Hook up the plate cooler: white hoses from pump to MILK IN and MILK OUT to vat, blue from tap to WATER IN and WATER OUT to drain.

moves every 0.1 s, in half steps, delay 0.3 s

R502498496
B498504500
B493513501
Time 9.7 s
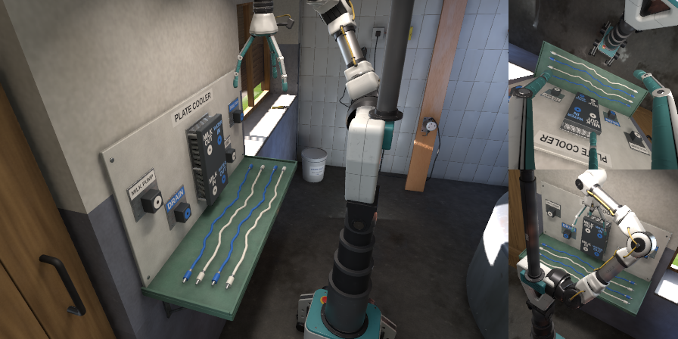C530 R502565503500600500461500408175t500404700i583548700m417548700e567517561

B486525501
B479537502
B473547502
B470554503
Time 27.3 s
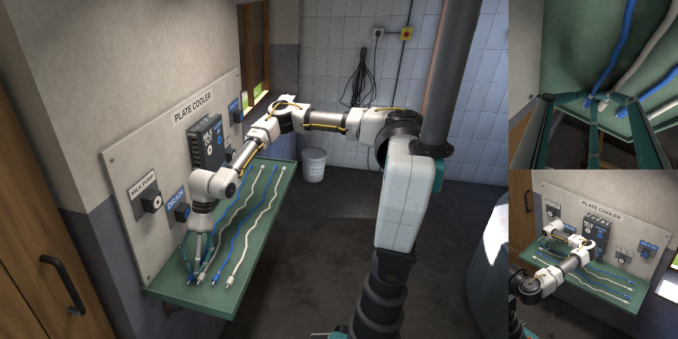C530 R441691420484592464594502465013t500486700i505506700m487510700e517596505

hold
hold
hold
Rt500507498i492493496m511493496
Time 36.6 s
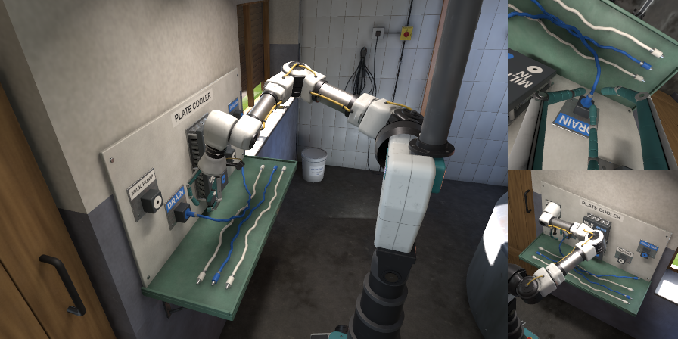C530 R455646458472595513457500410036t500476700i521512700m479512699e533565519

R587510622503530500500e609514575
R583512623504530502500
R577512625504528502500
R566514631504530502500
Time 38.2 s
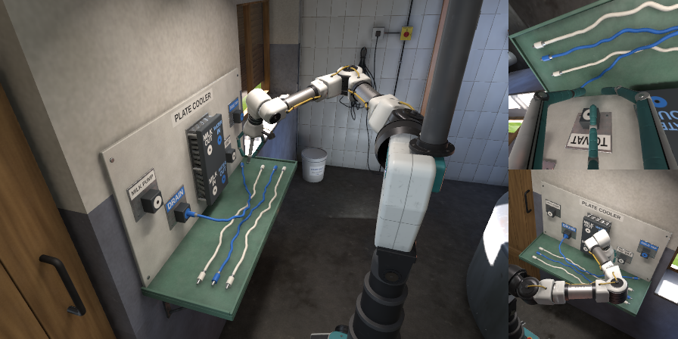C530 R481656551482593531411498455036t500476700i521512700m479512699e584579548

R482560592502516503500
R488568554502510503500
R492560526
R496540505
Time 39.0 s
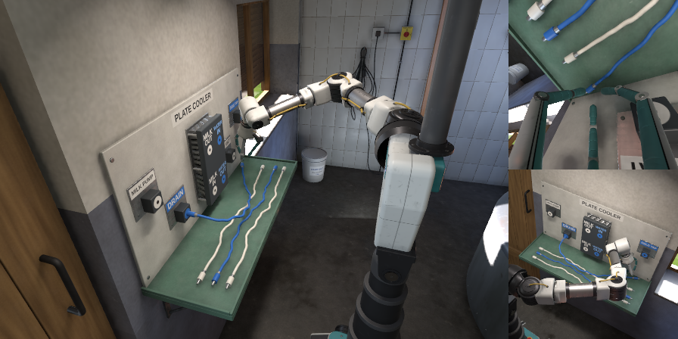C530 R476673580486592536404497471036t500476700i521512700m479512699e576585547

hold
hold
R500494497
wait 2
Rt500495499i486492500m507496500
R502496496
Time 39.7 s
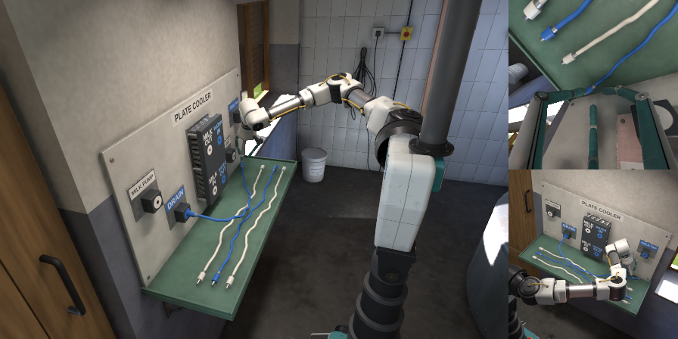C530 R476673580485592536404496471036t500476700i521512700m479512699e577585547

Ri487492500
Rt500499500
hold
R500496497
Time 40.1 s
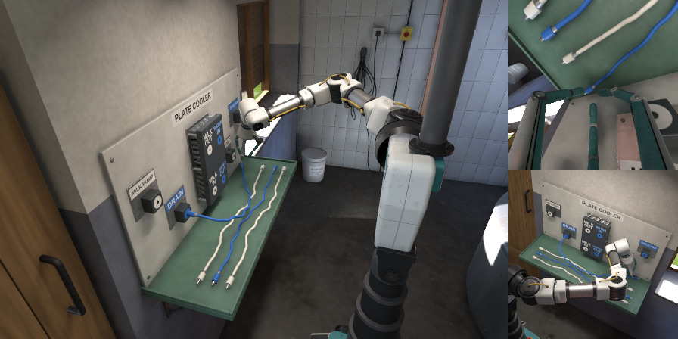C530 R476673579485592536404496471025t500471699i509506700m485509699e577585547

hold
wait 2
R495510504499508498500
R490524510499516498500
R480544517497526500500
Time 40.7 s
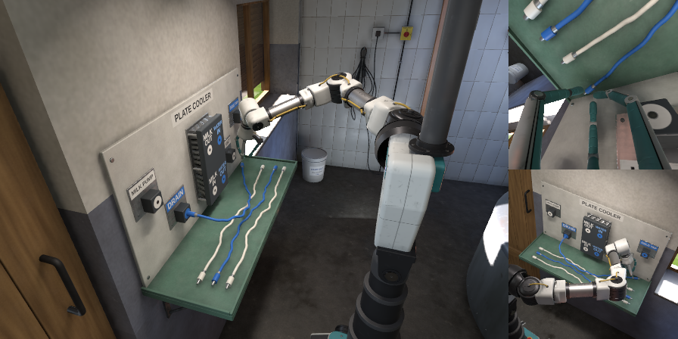C530 R476673579485592536404496471022t500471699i506503700m486508699e577585547

R474556522497532500500
R474562525497532500500
R475562524497530500500e425534474
R478556517497520500500i499503500m500504501e439530476
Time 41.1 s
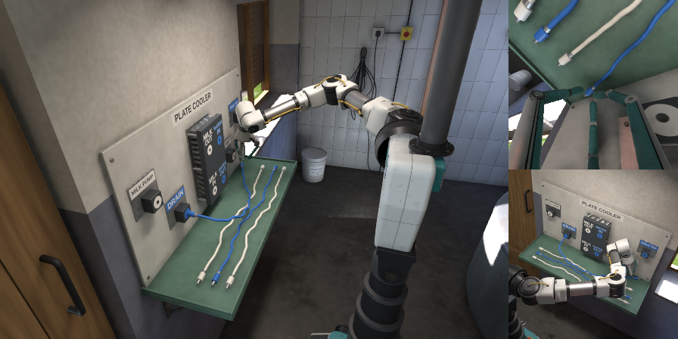C530 R473679582491593536401496483022t500471699i506503700m486508699e569588545

R478550511i499506500m498509501
R482534506i500506500m497519502
Rm493526502
Ri502501500m491528503
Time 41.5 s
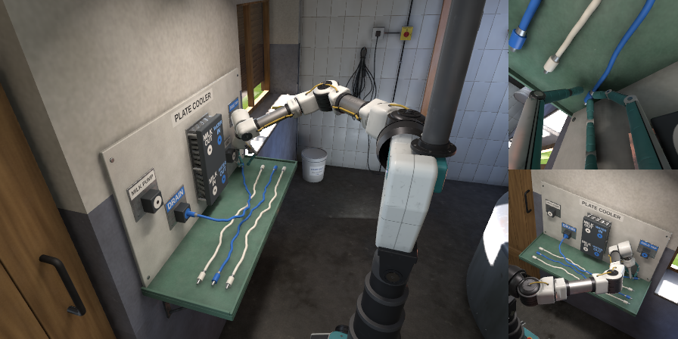C530 R472689586493593537400493498019t500471699i504505699m488497698e562592542

Ri504497500m490528504
Ri506493500m487530505
Ri506491500m486531505
R482514506i505490500m486531505
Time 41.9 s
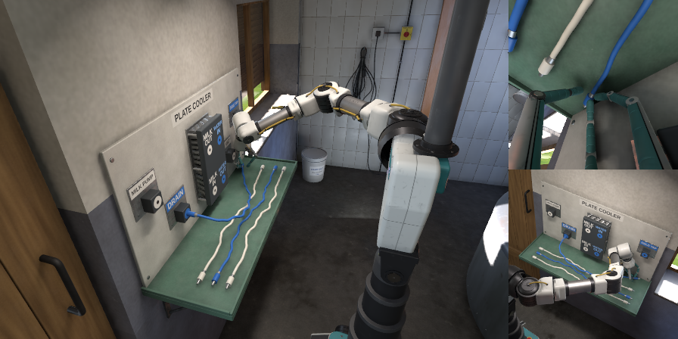C530 R472689586491592538400491499020t500471699i504506699m487501697e563593543

R480514510i505490500
R478514517i504490500
R477516522
R475516524i502491500m486531505
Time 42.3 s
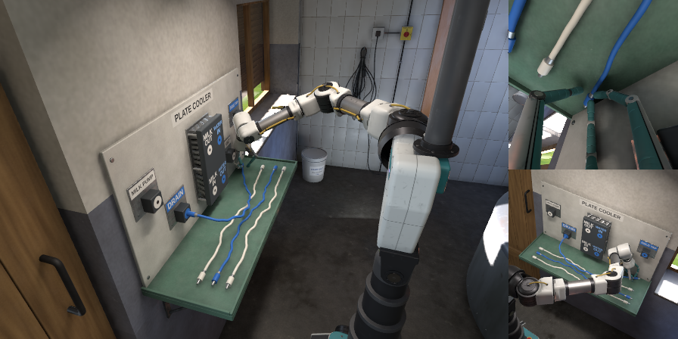C530 R472689586491592538400490499019t500471699i506503699m488501697e563593543

Ri500493500m486531505
R479516518
R480516510
R481516504
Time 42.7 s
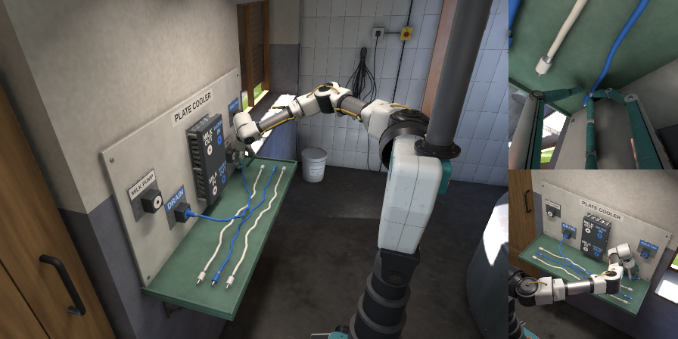C530 R471689586489592539401489499019t500471699i508500700m490498697e563594543

R483516500
R483516500
hold
hold
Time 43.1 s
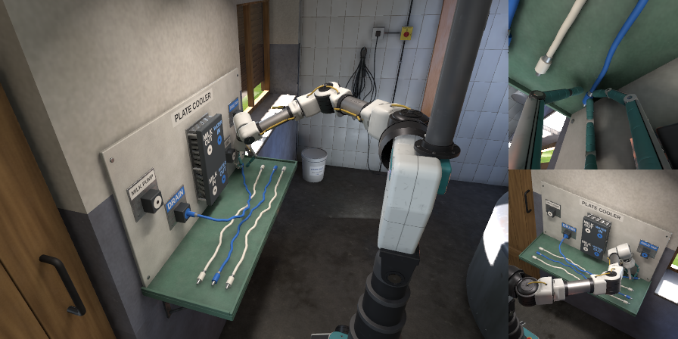C530 R471689586489592538401489499019t500471699i507500700m487500698e563594543

hold
R477514510
R475514516
R471514522
R468516524
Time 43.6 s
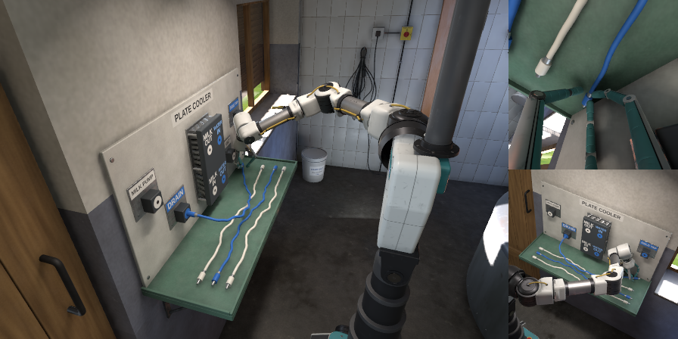C530 R471689586489592538401489500020t500471699i505500700m485501699e563594543

R468516524
hold
R464514489i497509499m497515497
R461510472i495516499m499520497
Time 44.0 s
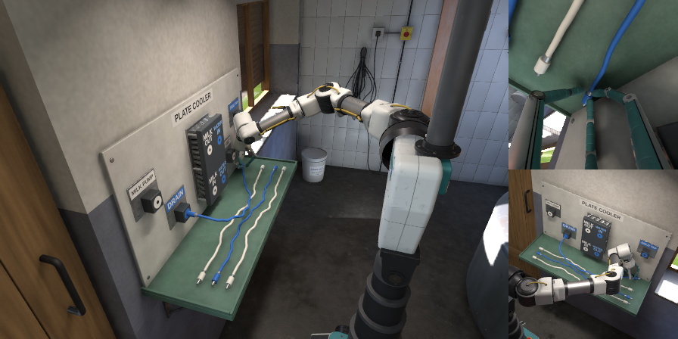C530 R471689589489591540401488499020t500471699i509496700m489499700e563594543

R463508465i494518498m500522496
R467508463t500503500i500503500m498523498
Rt500505500i502494501m495525501
Rt500504501i503491502m489529505
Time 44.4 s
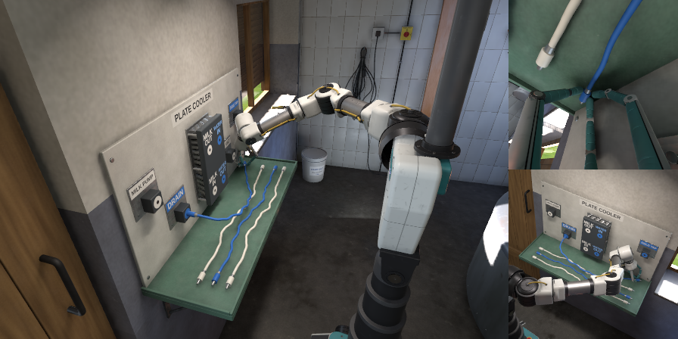C530 R472690591488590541401487499020t500469700i503508699m491495697e564595543

Rt500502501i501495500m487530506
Rt500499501m488529506
Rt500495501m490529505
Rt500491501m495526503
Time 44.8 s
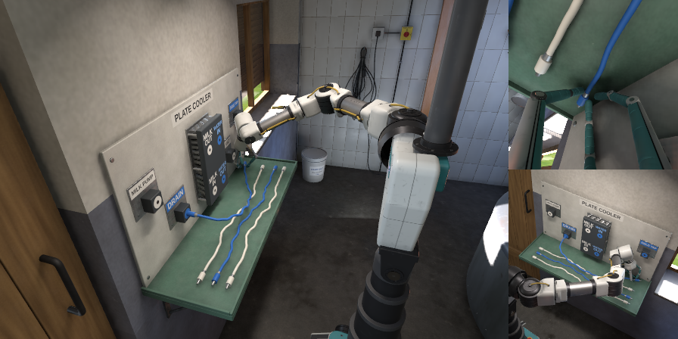C530 R472691588490592537401488501020t500474699i505504700m483499698e563594543

R494502499500500500500t500488501m502522501
Rt500486501m509518498
R497502500501498494500t500486502
Rm503516499
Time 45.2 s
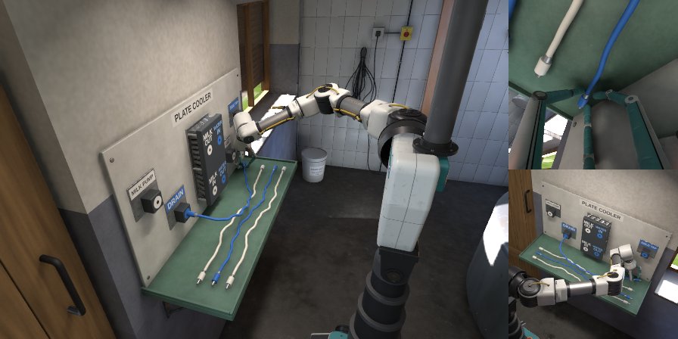C530 R471691588490593536401488502028t500473699i505503699m472500703e564594543

Rt500491503m503518500
Rt500495502m499507500
R491504494t500499500m499501500
R489502496t500499499m497499500
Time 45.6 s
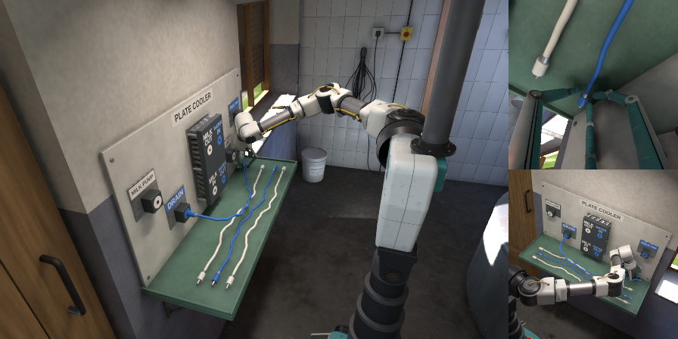C530 R471690588488592537401485504025t500468699i505503699m481503700e566594544

R492500496t500498499i502501500
R493496498m498504501
R495490496m499506501
R495480496m499507501
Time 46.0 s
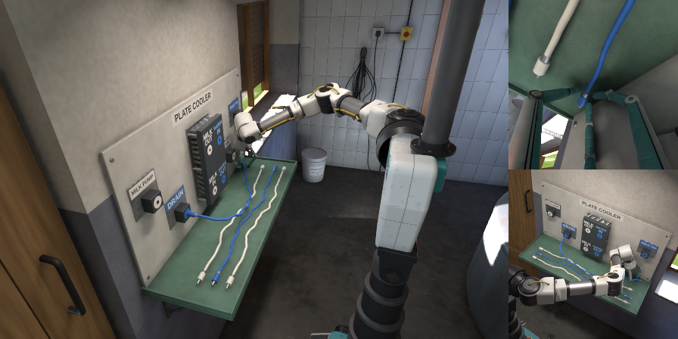C530 R471690588489592537401486503027t500467699i505503699m479498699e565594544

R495466496t500501500m499508501
R495454496t500503500m498510501
R495446496t500504500m497511501
R493448498t500505500m497511501
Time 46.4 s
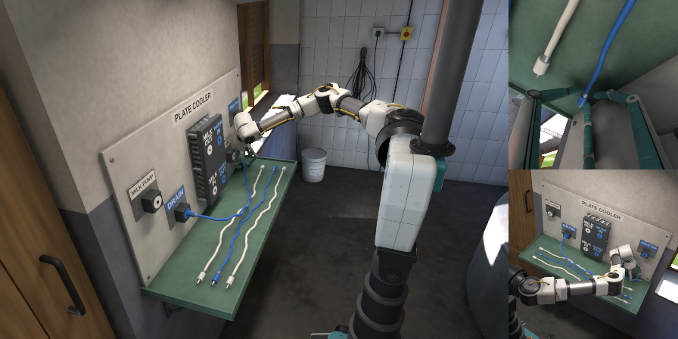C530 R471689588489592537401487503029t500466699i507504699m480497700e565594544

R493456498t500504500m496512501
R492468496t500504500m495512501
R492478496t500504500m495513501
Rt500504500m495513501
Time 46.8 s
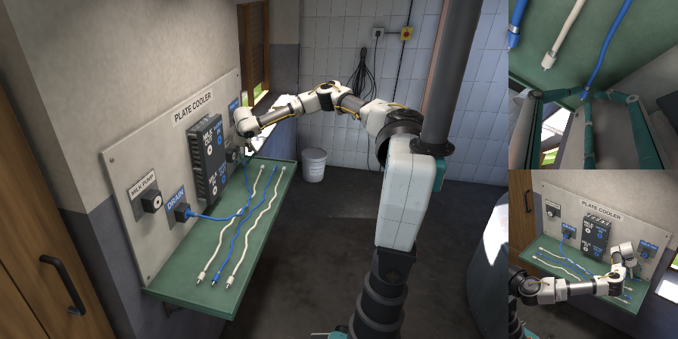C530 R472682588489592537401487503024t500472699i507504699m480500700e567591544

Rm495513501
Rm494513501
R490486497
Rm494513501
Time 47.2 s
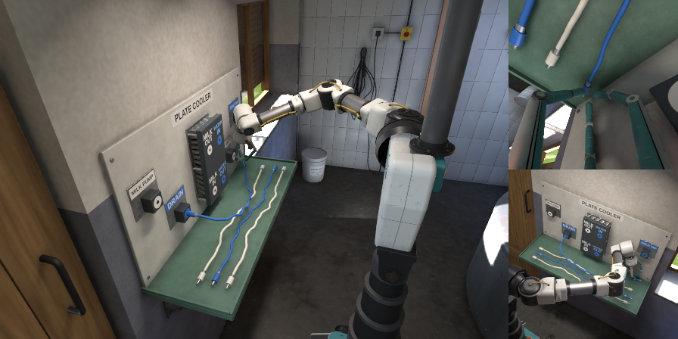C530 R472681588489592537401487503022t500477699i507504699m479502700e567591544

Rt500494501i499499501m513509499
Rm519511497
Rm521510496
Ri499500500m515513497
Rm505518499
Rm494522502
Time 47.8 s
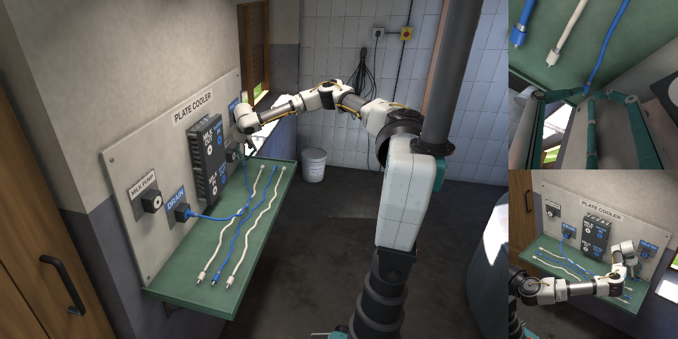C530 R472680589489592537401486503015t500471700i506503700m494503697e568590545

Rm487522503
Rm483519504
Rm480515504
Rm477513504
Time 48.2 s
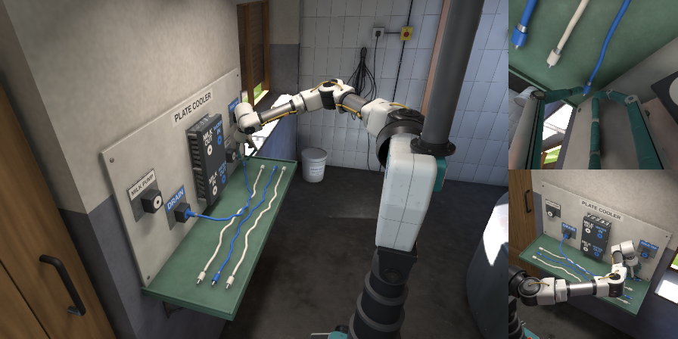C530 R472681589488592537401486504018t500471700i506504700m494509698e568591545

Rm478512503
Rm482513502
Rm490515501
Rm498518499
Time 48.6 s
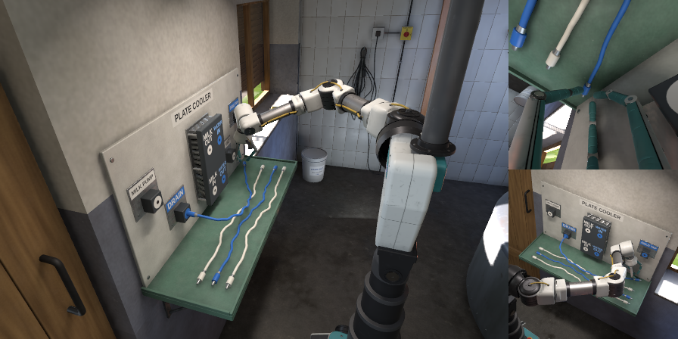C530 R472681588489592537401487503025t500471700i506504700m480505701e568591545

Rm505515498
Rm511516497
Rm511516497
Rm510516497
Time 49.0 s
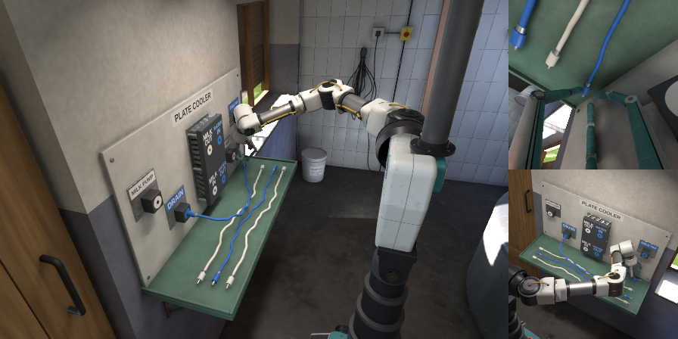C530 R472681588489592537401487503023t500471700i506504700m483506700e568591545

Rm504516500
Rm496515503
Rm488514505
Rm482513506
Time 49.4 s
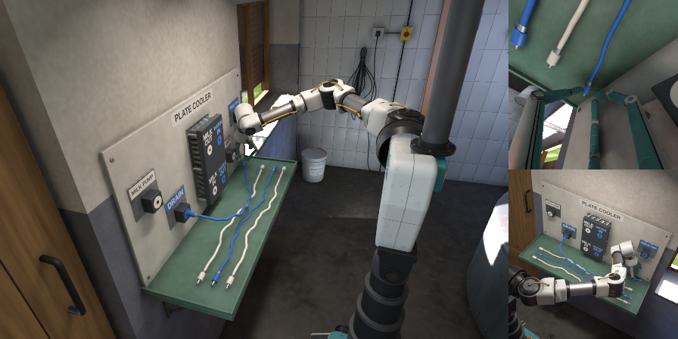C530 R472680589488592537401486504018t500471700i506504700m495509697e569591545

Rm478512505
Rm478513504
Rm484514501
Rm493517498
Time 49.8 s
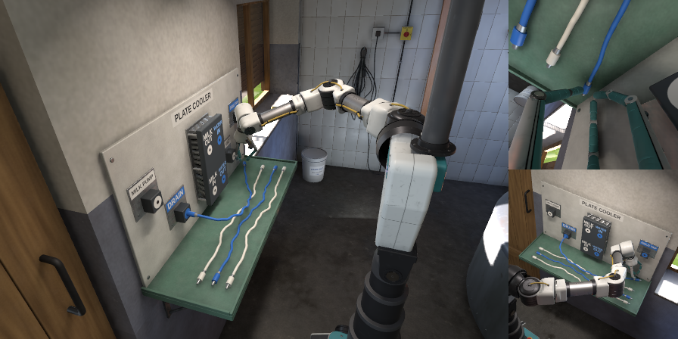C530 R472680588488592537401486503022t500471700i506504700m484506702e568591545

Rm501520496
Rm505520496
Rm507518496
R493488498m506518498
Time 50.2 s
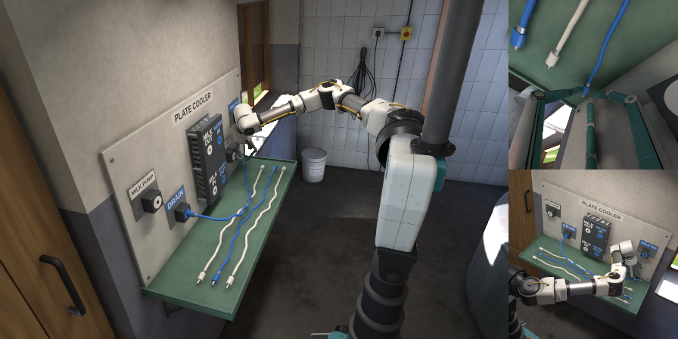C530 R472681588489592537401487503023t500471700i506504700m484507699e568591545

R505490496499496496500m503517501
R513492498502494496500m499515505e512492503
R520494500504492499500m498508505
R518494501506494501500m495500505
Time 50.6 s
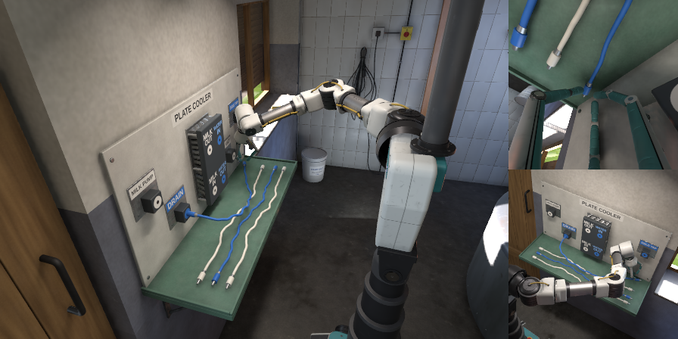C530 R473681588488592537401486503020t500471700i506504700m492511696e569591545

R513496500m490489504
R509496498m495488500
R506496498500498500500m500493497
Rm504499497
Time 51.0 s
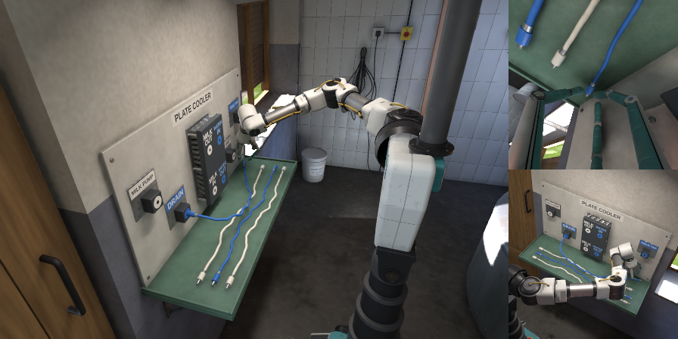C530 R475681589486591539401485500024t500471700i506504700m483511703e573590546

Rm502501498
Rm501501499
hold
hold
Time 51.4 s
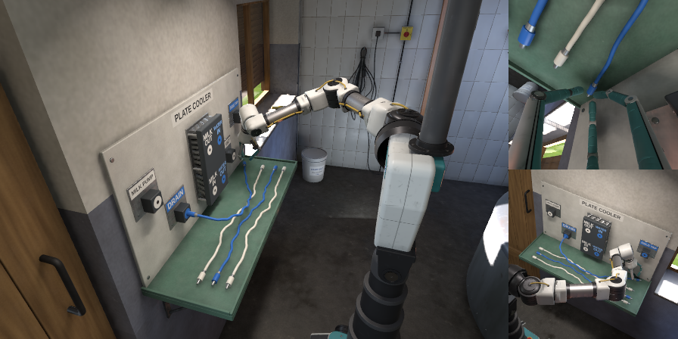C530 R476681589486591539401485499021t500471700i506504700m486507700e574590547

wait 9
R502498499
hold
hold
hold
R492518496500500507500
R484538495498502511500
R486552495500502507500
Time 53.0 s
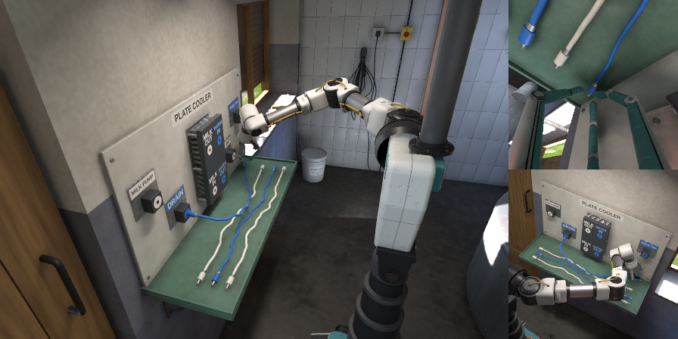C530 R476681589486591539401485499021t500471700i506504700m486507699e574590547

R495546496500500500500
R502530496501500492500
R506514498500500490500
R508504497500500490500
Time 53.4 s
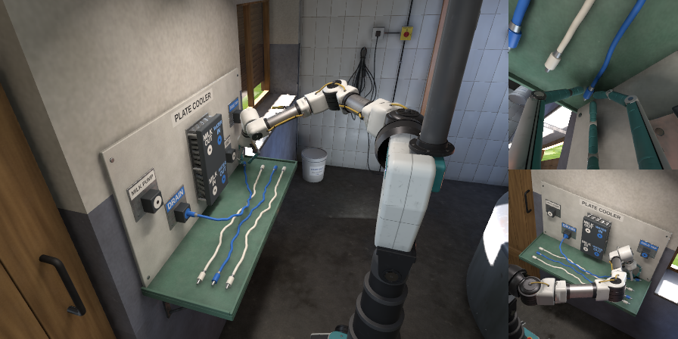C530 R473687589483590539402481500021t500471700i506504700m486507699e572593546

R508500497500500490500
R509500498500500490500
R508500497500500490500t500499500
R506500498500500490500t500498500
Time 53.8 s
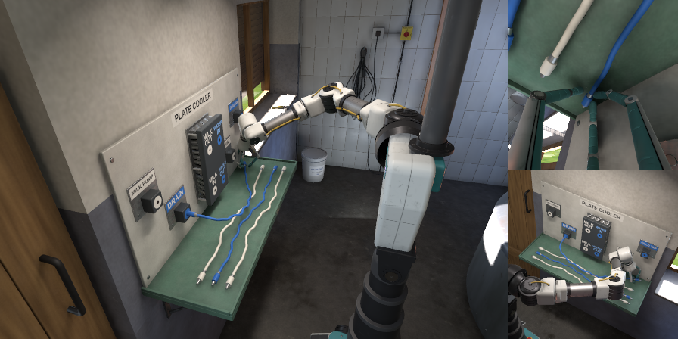C530 R474690589488591539401487500021t500472699i506504700m486507699e569594545

R506500498501500492500
Rt500497500
Rt500499500
Ri500498499
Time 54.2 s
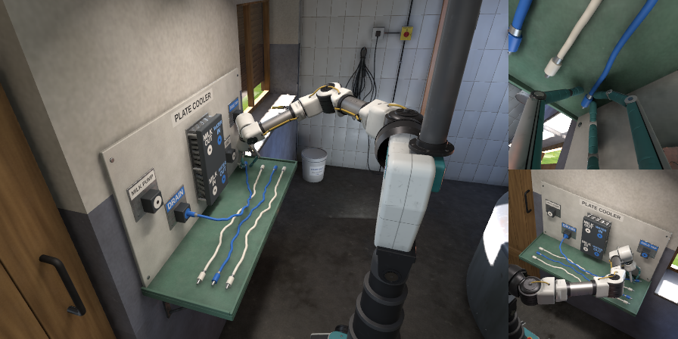C530 R476691589494592539400493500022t500471699i506504700m486508699e567594544

Rt500501501
Rt500503501i501497499
Rt500503501i501500500
R500498497500500500500t500504500
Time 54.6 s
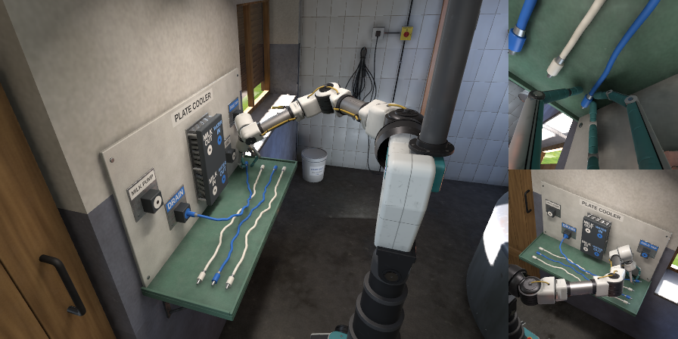C530 R476691589495592539400494500021t500470699i505503699m486508699e566594544

hold
Rt500501499i500501501
R500498497500500500500t500498498
Rt500496498
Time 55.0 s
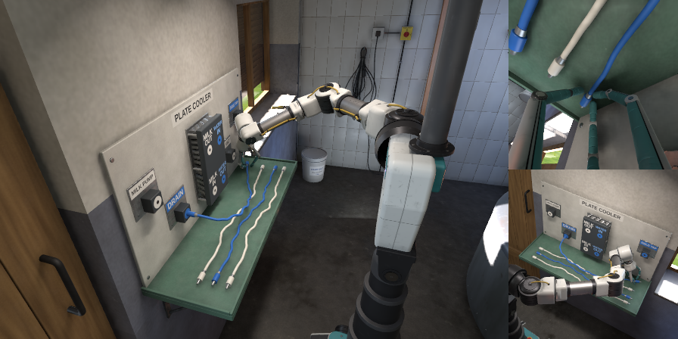C530 R476691589495592539400495500020t500473700i506502699m486508699e566594544

Rt500496499i500501500
Rt500513501
Rt500512502
Rt500513501i501501500
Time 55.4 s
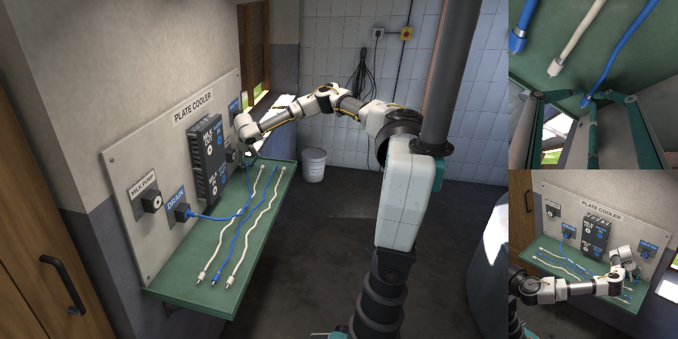C530 R476691589495592539400495500021t500471698i505503699m486508699e566594544

Rt500508500i502501501
Rt500512499i502500501
Rt500513499i501498501
Rt500514497i501495500m501498500
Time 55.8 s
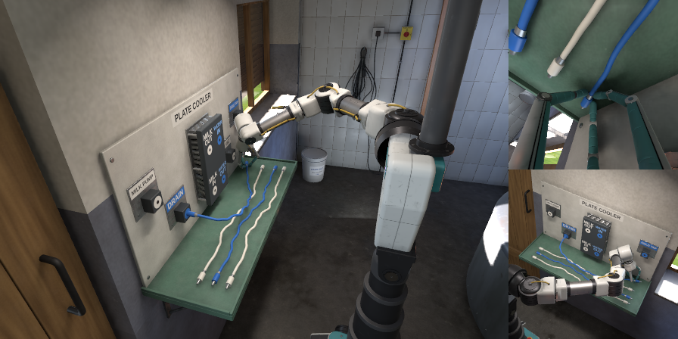C530 R476691589495592539400495500014t500483700i506504699m486508699e566594544

Rt500513496i501491500m501495500
Rt500512494i502487498m502492499
Rt500509494i502483497m502490499
Rt500506494i502480496m503488498
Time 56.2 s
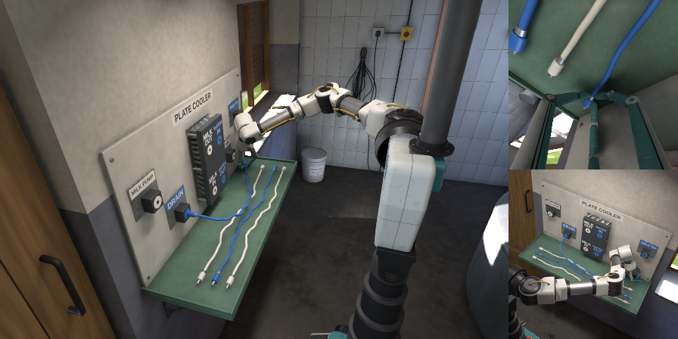C530 R476691589495592539400495500013t500488701i505507700m486510700e566594544

hold
hold
hold
Rt500500501i498502500m504502499
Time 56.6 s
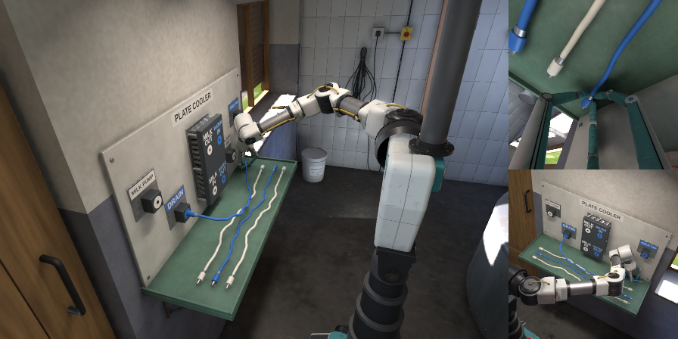C530 R476691589495592539400495500012t500482699i506501699m487505700e566594544

Rt500514495i480492491m522492491
Rt500529488i464482479m538482480
Rt500539482i454474468m544474471
Rt500533486i460477474m534479479
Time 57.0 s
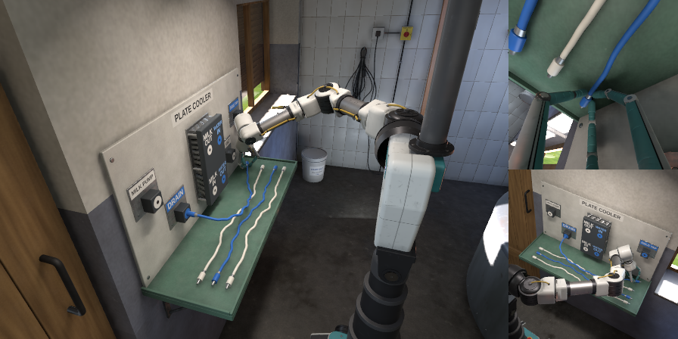C530 R476691589495592539400495500009t500481699i504502699m492505698e566594544

Rt500528489i464480478m529482483
Rm529482483
hold
hold
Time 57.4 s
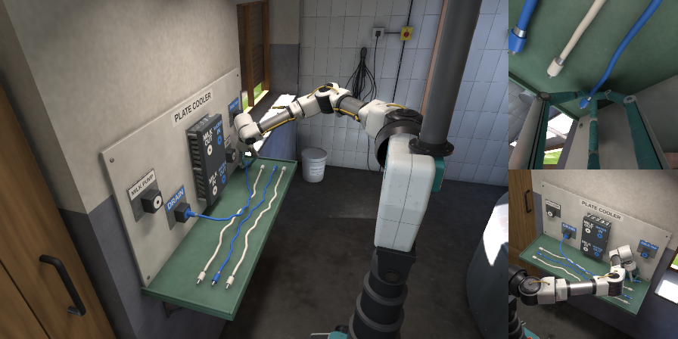C530 R476691589495592539400495500003t500483698i503501698m498503695e566594544

R512476493
R525452486500498500500e533474510
R544430469500488500500
R557422449499474498500
R562434426496458495500
R560450410497444492500t500531487i461478475m532481481
